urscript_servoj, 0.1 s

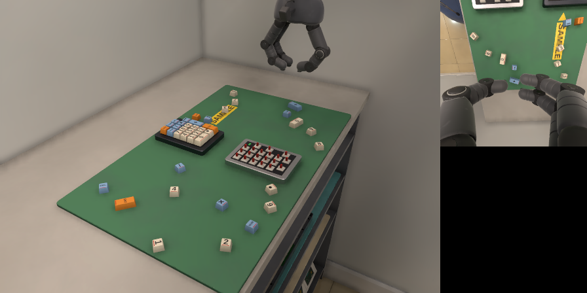R joints 112 39 -119 94 -74 16 120, 827 -299 135, 0 0 -100, 92 39 0, 20, tips 0 -22 159, 15 20 160, -15 20 160. Torso joints 695. Base. Camera 194 257 458, 73 -41 -55, -49 -87 -1
servoj([1.9545, 0.6848, -2.0736, 1.6393, -1.2988, 0.2726, 2.0871])
rq_move(222)
set_thumb([0.000, -0.022, 0.159])
set_index([0.015, 0.020, 0.160])
set_middle([-0.015, 0.020, 0.160])
set_torso([0.695])
set_base([0.000, 0.000, 0.0000])

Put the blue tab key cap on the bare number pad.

servoj([1.9083, 0.6836, -2.0884, 1.6306, -1.2567, 0.2386, 2.0898])
set_thumb([0.000, -0.022, 0.158])
set_index([0.015, 0.021, 0.160])
set_middle([-0.015, 0.021, 0.160])
set_base([0.000, 0.000, 0.0001])
